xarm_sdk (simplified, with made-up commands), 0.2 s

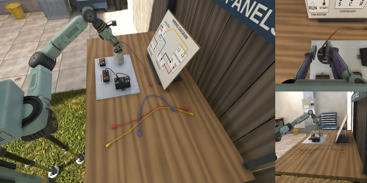R 712 403 982, 55 -11 -83, -21 -98 -1, 28. Base. Camera 494 -393 1522, 25 57 -79, 91 -41 -1
arm.set_servo_cartesian([711.9, 403.3, 982.2, -179.4, -34.1, -12.6])
arm.set_gripper_position(197)
base.move(0.0, 0.0, 0.0)

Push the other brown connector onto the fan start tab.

arm.set_servo_cartesian([709.7, 403.6, 987.2, -179.6, -34.1, -12.5])
base.move(-0.1, 0.0, 0.0)
